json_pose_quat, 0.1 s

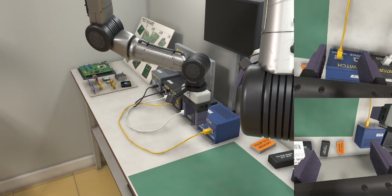R 170 -190 274, 0 29 -96, 21 94 29, 94. L 203 8 120, 0 0 -100, 49 87 0, 59. Base. Camera -518 -371 604, 70 56 -45, 61 -79 -5
{"right": {"position": [0.170, -0.190, 0.274], "rotation": [0.013, -0.104, -0.984, -0.147], "gripper": 0.094}, "left": {"position": [0.203, 0.008, 0.120], "rotation": [0.001, 0.255, 0.967, 0.000], "gripper": 0.059}, "base": [0.000, 0.000, 0.000]}

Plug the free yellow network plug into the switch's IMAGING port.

{"left": {"position": [0.176, 0.023, 0.148], "rotation": [0.000, 0.255, 0.967, 0.001]}}
